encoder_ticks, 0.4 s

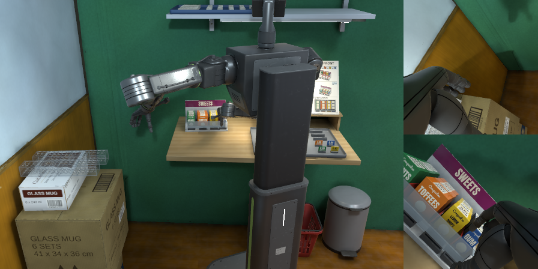R joints 25 11 -60 89 -35 -75 77, 542 -33 77, 43 -14 -89, 88 -17 45, 35, tips 13 7 105, 13 72 106, 6 37 62, -8 34 56, -18 33 50. L joints 94 109 -121 135 33 -55 72, 342 430 181, 0 0 -100, -90 -43 0, 81, tips 13 10 103, 18 -89 104, 3 -90 105, -11 -90 102, -24 -88 86. Torso joints 838. Base. Camera -1159 724 802, 86 -33 -40, -36 -93 0
2332,2178,1360,3062,1650,1192,2921,35,13,7,105,13,72,106,6,37,62,-8,34,56,-18,33,50,3121,3290,670,3579,2418,1426,2862,81,13,10,103,18,-89,104,3,-90,105,-11,-90,102,-24,-88,86,838,0,0,2048

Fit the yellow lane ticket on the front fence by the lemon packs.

2179,2478,1459,3350,1787,1335,2745,31,13,8,105,13,70,106,6,36,62,-8,35,56,-18,34,49,3121,3288,670,3577,2419,1427,2861,81,13,10,103,18,-89,104,3,-90,105,-11,-90,102,-24,-88,86,838,0,0,2048
